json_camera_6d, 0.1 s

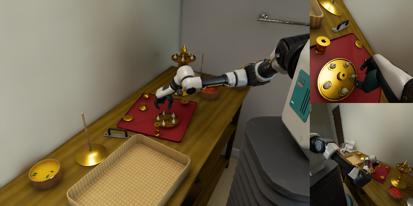R 44 23 1201, 4 77 64, -99 -7 14, 21, tips 15 21 124, 15 72 125, 7 44 74, -10 40 66, -21 39 60. Base. Camera 728, -2 -84 -54
{"arm": {"position": [0.044, 0.023, 1.201], "rotation": [-0.153, 0.638, -0.754, -0.988, -0.071, 0.140], "gripper": 0.021, "thumb": [0.015, 0.021, 0.124], "index": [0.015, 0.072, 0.125], "middle": [0.007, 0.044, 0.074], "ring": [-0.010, 0.040, 0.066], "little": [-0.021, 0.039, 0.060]}, "base": [0.000, 0.000, 0.000]}

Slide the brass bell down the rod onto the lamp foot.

{"arm": {"position": [0.019, -0.009, 1.205], "rotation": [-0.230, 0.556, -0.799, -0.973, -0.121, 0.197], "gripper": 0.024, "thumb": [0.015, 0.020, 0.124], "index": [0.015, 0.073, 0.125], "middle": [0.006, 0.044, 0.074], "ring": [-0.010, 0.040, 0.066], "little": [-0.021, 0.039, 0.059]}, "base": [0.000, 0.000, 0.000]}
